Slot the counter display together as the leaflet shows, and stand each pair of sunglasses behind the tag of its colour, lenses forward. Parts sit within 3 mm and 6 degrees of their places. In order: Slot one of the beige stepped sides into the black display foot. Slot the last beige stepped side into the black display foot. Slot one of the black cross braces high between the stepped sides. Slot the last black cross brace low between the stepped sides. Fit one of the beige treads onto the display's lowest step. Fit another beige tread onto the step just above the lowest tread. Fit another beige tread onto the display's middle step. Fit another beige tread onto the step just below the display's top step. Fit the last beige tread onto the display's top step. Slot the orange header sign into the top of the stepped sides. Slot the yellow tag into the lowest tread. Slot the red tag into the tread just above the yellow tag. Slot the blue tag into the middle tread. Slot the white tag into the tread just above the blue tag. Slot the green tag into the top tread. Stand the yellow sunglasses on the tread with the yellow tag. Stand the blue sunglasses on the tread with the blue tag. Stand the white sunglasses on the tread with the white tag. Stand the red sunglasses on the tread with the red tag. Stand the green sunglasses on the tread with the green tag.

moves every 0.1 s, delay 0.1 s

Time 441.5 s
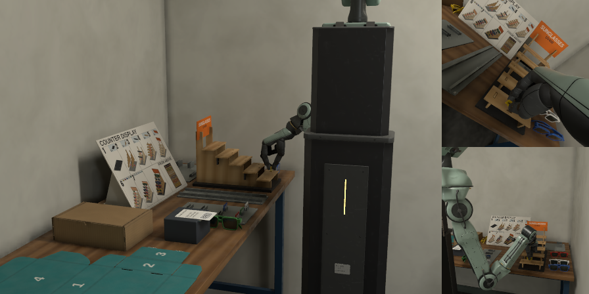C513 R549644811492600502406492532000t520547648i531563650m509563650r487551568e602647743

R501506501
hold
R500500500
hold
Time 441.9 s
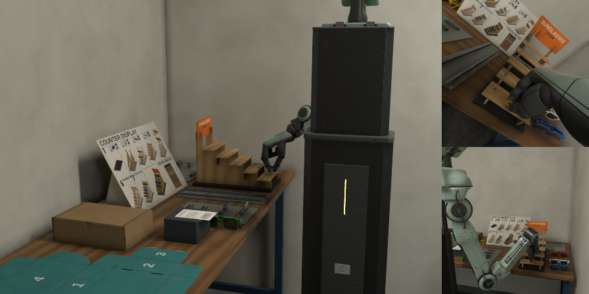C513 R550647812493600503406492532000t520547648i531563650m509563650r487551568e602647742

hold
R500501500
R501502500501500500500
R501503500
R500503499
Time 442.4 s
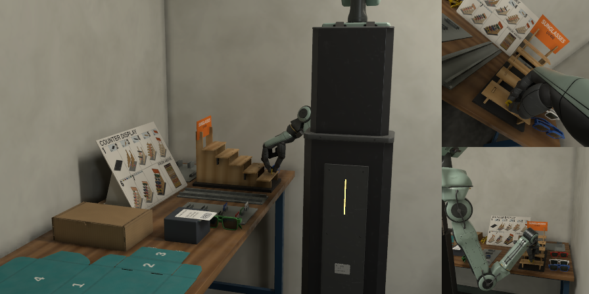C513 R550648813493600504406492532000t520547648i531563650m509563650r487551568e603647741

R500506499
R500508500
R500506500
hold
